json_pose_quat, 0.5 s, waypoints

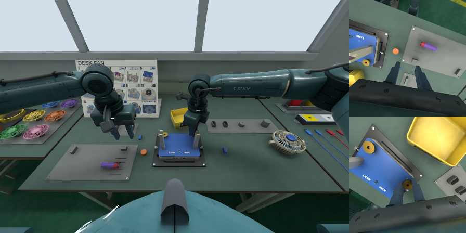R 439 -79 73, 0 -1 -100, 84 -54 0, 23. L 379 180 119, 0 0 -100, -8 100 0, 39. Base. Head 0 42. Camera 113 0 448, 74 0 -67, 0 -100 0
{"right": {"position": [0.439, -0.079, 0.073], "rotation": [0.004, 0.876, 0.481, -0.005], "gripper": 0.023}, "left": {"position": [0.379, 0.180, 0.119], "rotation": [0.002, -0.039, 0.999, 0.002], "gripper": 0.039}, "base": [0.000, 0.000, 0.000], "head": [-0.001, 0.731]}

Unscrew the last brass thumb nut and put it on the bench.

{"right": {"position": [0.443, -0.147, 0.075], "rotation": [0.004, 0.946, 0.325, -0.004], "gripper": 0.015}, "left": {"position": [0.414, 0.099, 0.154]}, "head": [-0.001, 0.730]}
